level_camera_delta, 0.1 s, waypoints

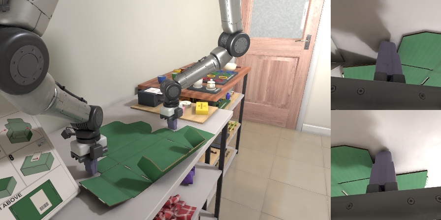R 25 444 910, 5 100 5, 65 -7 76, 0. L -239 436 598, -5 100 -5, 65 7 76, 0. Base. Camera 457, 0 37 93, 100 1 0

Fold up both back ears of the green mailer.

R500500499 L500506500500500500500 B500500500
